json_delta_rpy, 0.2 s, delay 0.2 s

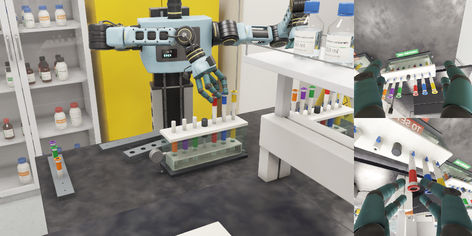R 547 53 247, 42 39 -82, -66 75 3, 27, tips 18 -21 131, 19 22 131, -19 21 131, -19 -21 131. L 340 462 292, 26 0 -97, 0 100 0, 112, tips 19 66 131, 19 -66 131, -19 -66 131, -19 66 131. Base. Camera 1608 -273 615, -91 16 -38, 18 98 -3

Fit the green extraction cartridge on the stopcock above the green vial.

{"right": {"position": {"x": 0.2, "y": -0.8, "z": 19.4}, "rotation": {"roll": 0.0, "pitch": 0.1, "yaw": -0.5}}}
